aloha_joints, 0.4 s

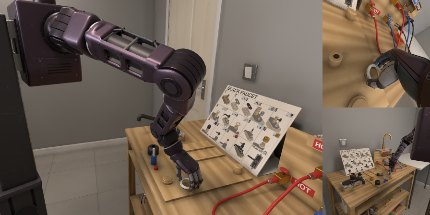R joints 60 67 -121 111 22 -75 151, 317 -382 35, 0 0 -100, 32 -95 0, 42, tips 13 13 104, 17 67 105, 3 68 105, -11 62 102, -23 64 92. Torso joints 836. Base. Camera -127 -720 474, 64 70 -31, 74 -67 3
[1.048, 1.176, -2.106, 1.935, 0.377, -1.308, 2.630, 0.52, 0.013, 0.013, 0.104, 0.017, 0.067, 0.105, 0.003, 0.068, 0.105, -0.011, 0.062, 0.102, -0.023, 0.064, 0.092, 0.836, 0.000, 0.000, 0.000]

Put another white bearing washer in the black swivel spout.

[1.202, 1.130, -2.105, 2.010, 0.495, -1.411, 2.546, 0.34, 0.014, 0.034, 0.100, 0.017, 0.055, 0.103, 0.003, 0.059, 0.103, -0.010, 0.060, 0.102, -0.023, 0.064, 0.092, 0.834, 0.000, 0.000, 0.000]
